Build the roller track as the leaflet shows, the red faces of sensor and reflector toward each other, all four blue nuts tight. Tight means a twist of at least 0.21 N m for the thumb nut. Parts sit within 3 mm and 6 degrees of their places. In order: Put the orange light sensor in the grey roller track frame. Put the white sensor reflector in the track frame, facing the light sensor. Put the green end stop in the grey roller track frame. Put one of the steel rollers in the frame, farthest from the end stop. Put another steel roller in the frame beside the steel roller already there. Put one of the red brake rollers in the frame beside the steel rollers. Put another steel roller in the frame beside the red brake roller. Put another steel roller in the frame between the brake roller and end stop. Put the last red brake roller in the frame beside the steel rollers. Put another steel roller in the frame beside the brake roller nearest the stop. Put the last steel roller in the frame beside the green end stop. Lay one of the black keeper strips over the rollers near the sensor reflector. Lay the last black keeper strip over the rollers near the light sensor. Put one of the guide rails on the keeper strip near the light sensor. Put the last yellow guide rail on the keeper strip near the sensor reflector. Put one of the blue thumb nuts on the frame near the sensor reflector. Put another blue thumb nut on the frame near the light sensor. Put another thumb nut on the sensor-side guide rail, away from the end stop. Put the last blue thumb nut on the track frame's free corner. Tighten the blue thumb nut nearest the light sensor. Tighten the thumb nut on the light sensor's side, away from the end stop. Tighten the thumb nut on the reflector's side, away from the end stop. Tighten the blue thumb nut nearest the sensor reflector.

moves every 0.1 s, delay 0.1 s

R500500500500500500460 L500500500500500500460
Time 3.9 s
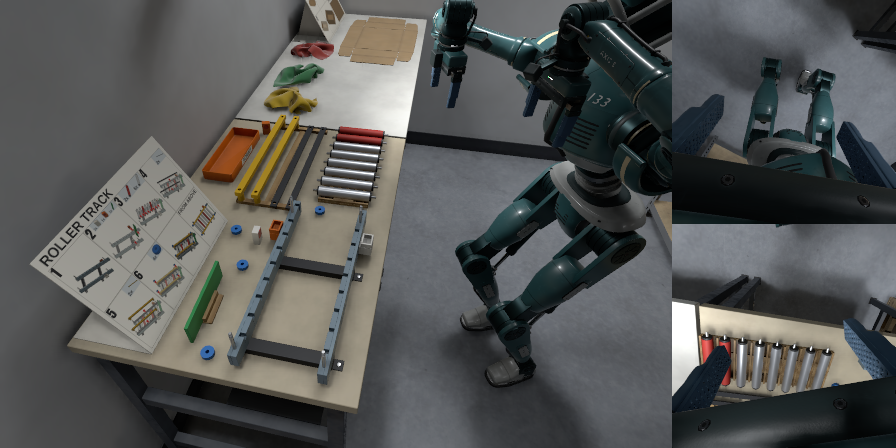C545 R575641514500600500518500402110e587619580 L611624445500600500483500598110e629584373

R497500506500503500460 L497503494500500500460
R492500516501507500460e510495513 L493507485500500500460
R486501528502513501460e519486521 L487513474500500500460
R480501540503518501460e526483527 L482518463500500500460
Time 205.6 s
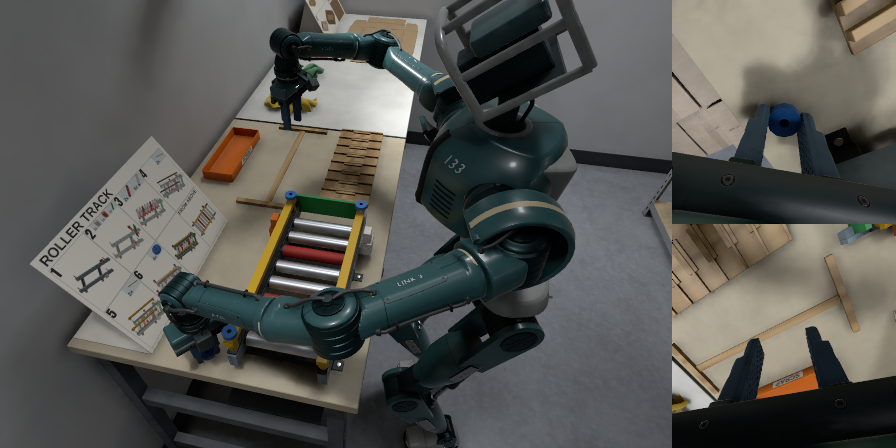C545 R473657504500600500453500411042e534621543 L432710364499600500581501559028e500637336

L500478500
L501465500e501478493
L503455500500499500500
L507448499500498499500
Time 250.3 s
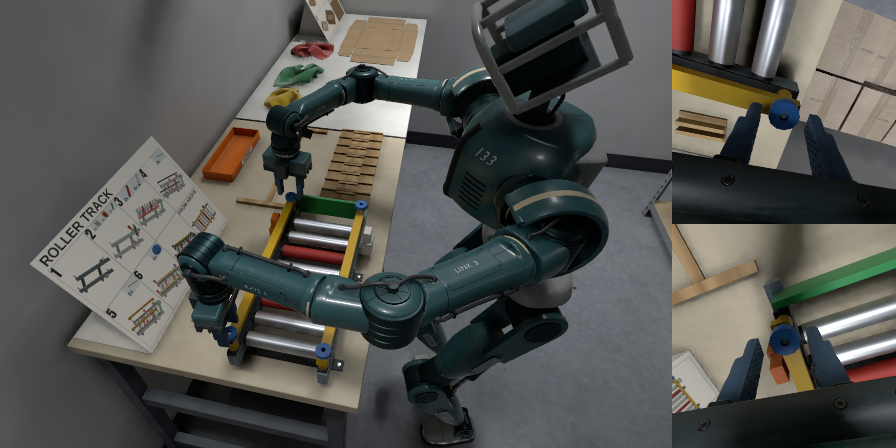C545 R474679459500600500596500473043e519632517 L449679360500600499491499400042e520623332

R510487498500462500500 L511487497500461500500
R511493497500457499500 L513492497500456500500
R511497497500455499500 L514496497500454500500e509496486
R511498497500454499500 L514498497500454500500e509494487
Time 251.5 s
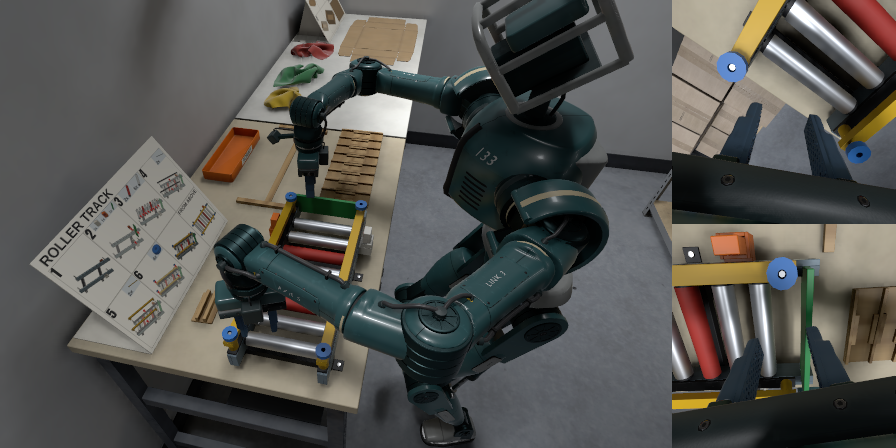C545 R488673455500600500485500599043e521630521 L466673356500600499594501534042e531618317

R511499497500455500500 L514498497500454500500e510498490
R511498498500454499500 L514498497500453500500e511497490
R511498498500454499500 L514498498500454500500e509497492
R512498497500454499500 L514498497500454500500e509497492
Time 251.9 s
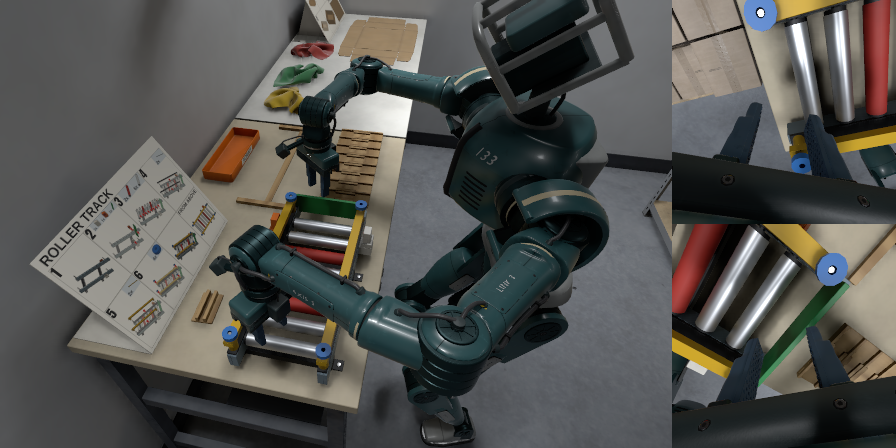C545 R492673454500600500432500574043e522629522 L471673355500600500558501581042e534617313

R512499497500454499500 L514498497500453500500
R511499497500454500500 L513499497500453500500
R511499497500455500500 L513498497500454500500
R511498497501455499500 L513498497500454500500
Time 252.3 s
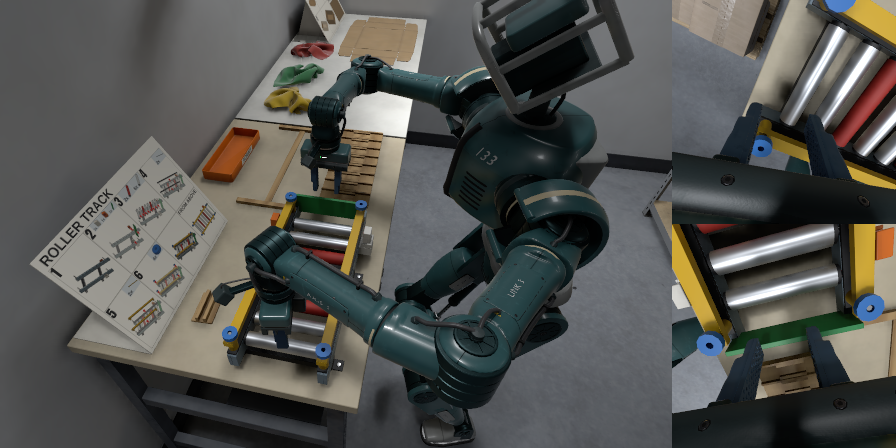C545 R497672453499600500401499514043e522629523 L477672353500600500493500600042e538617310

R512498497501454499500 L513498497500454500500e510496493
R511498497500455499500 L513498497500454500500e511494493
R511498498500455499500 L514498497500454500500
R511498498500454499500 L514498497500454500500
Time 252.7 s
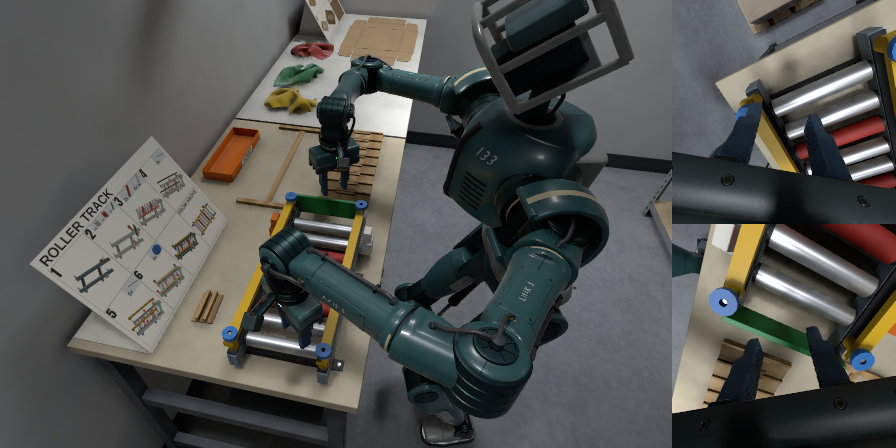C545 R502671452500600500414500448043e522629523 L483671352500600500431500572042e543615306

R512499497500454500500 L513498497500454500500
R512499497500454500500 L513498497500453500500
R511498497500454499500 L514499497500454500500e509498495
R511498497501455499500 L513501498500457500500e509499495
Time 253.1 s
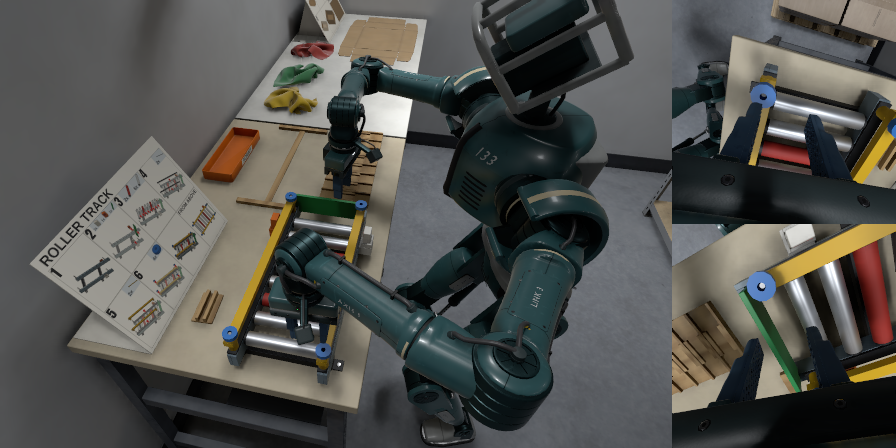C545 R508670451499600500475500403043e522630523 L490670350500600500400500504042e548616303

R512499497501454499500 L511504498500462500500e509499495
R512499497500454499500e500492501 L508507498500471500500e507501496
R511498497500454499500e501486502 L505508499500481500500e504504497
R511498498500454500500e500490501 L503510499499490500500e501504499
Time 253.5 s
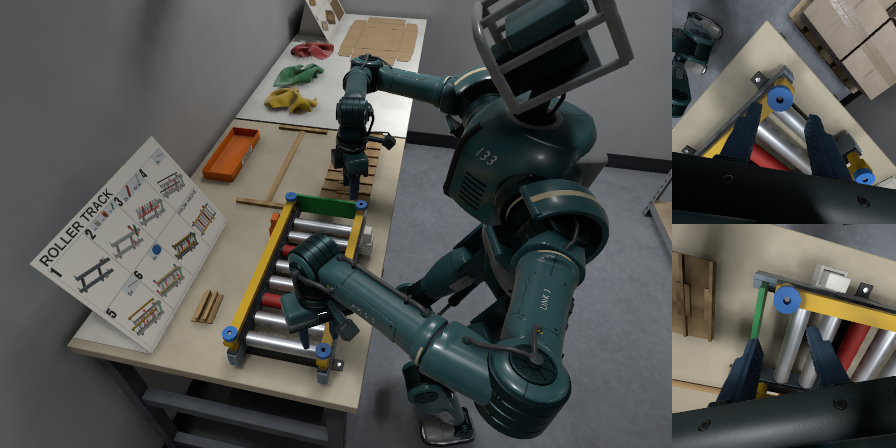C545 R512670450500600500534500406043e522629523 L493672350500600500407500463042e551615301

R511499497500456500500 L501509499
R511501498500458499500 L500507500500499500500
R509504498500463499500
R507508498500471500500
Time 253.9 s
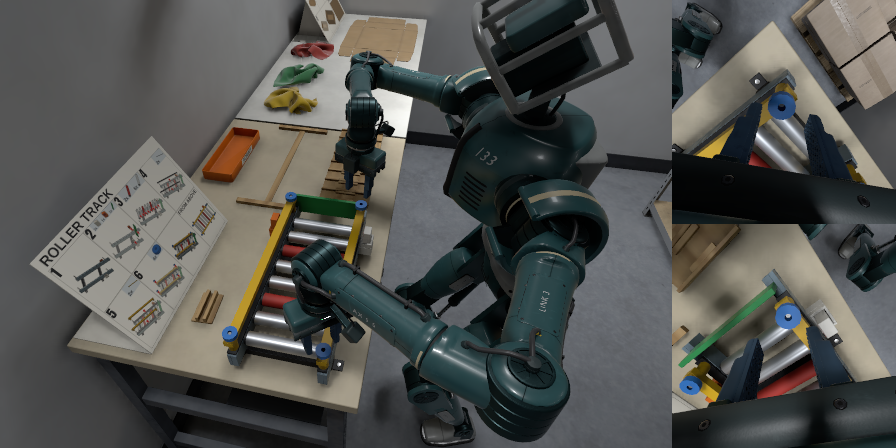C545 R517670449500600500584500445043e522627523 L494675349500600499410500457042e551617301

R504509499500481500500 L500500500
R502510500501491500500
R501509500501497500500
R500506500
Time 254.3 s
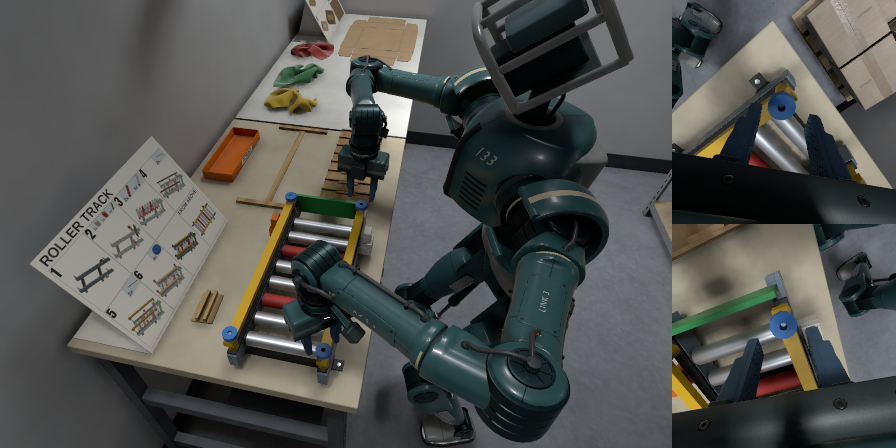C545 R519674448500600500594500467043e522630522 L494676349500600499410500457042e551617301

R500504500
hold
R500500500
hold
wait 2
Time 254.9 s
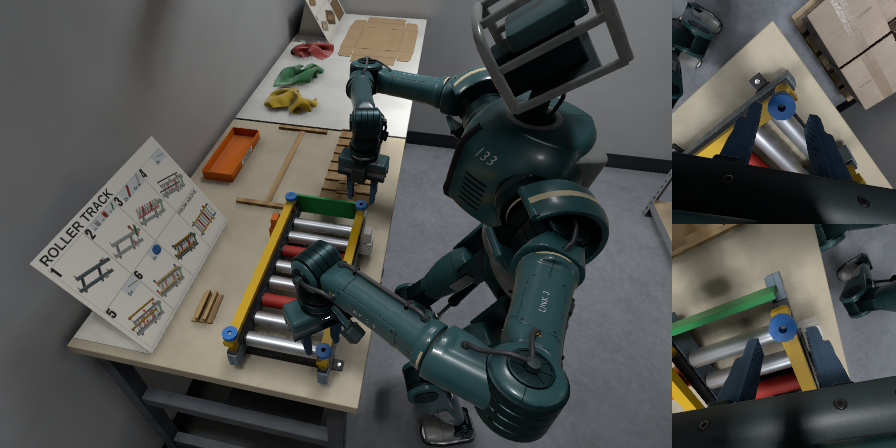C545 R518675448500600500594501467043e522630522 L494676349500600499410500457042e551617301

hold
L500501500
R500500501
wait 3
R500509502500495499500 L501508501500495500500
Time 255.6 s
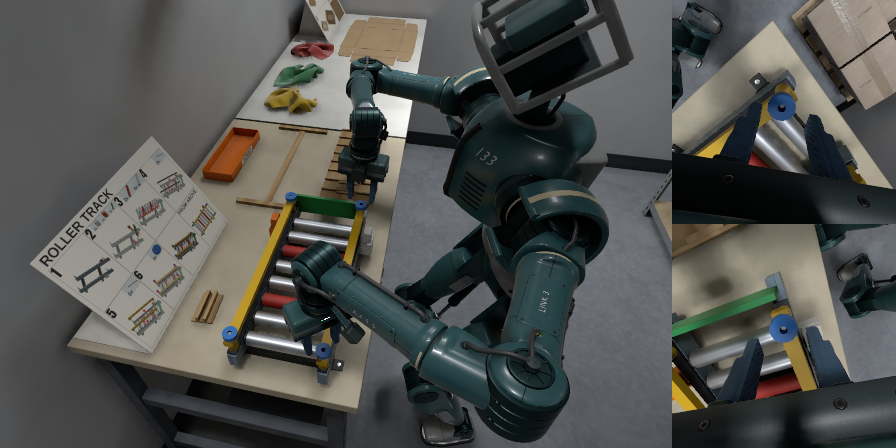C545 R518675448499600500594501467043e522630522 L494676349500600499410500457042e551617301

R501517504499491499500 L502516501501491500500
R501517503499493500500 L502517501
R500512501 L501512500500498500500
R500509500 L500508500
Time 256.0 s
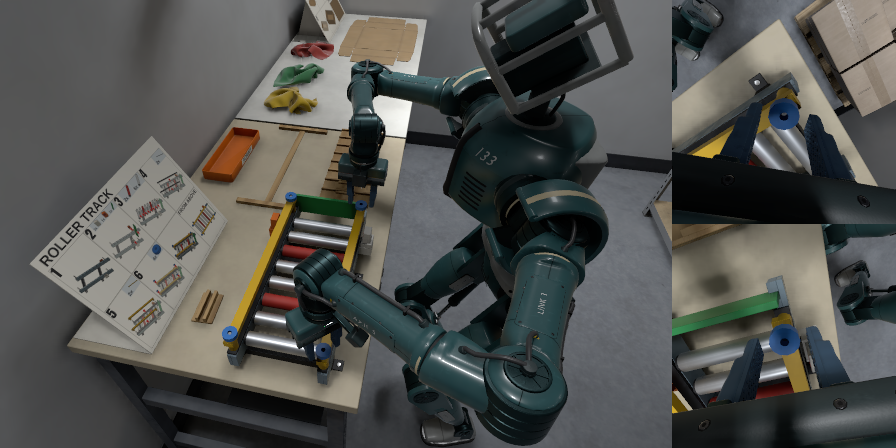C545 R519681449500600499597500475043e523634524 L494681350500600500413500450042e551619300

R500506500500500500476 L499505500500500500477
L500503500
hold
hold
